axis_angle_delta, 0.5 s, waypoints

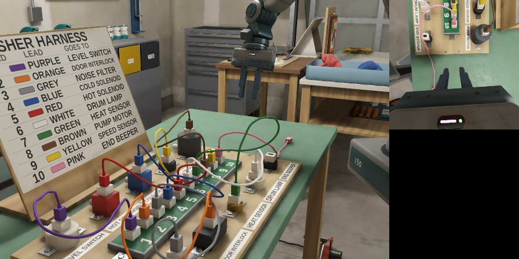R 424 -238 162, 19 27 -94, 88 -48 4, 26. Base. Camera 672 871 417, -9 -95 -30, -100 9 0

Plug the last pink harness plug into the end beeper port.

position: -8.9 -1.6 -6.0; rotation: -0.88 0.46 0.11 35.3
base: 0.0 0.0 0.0
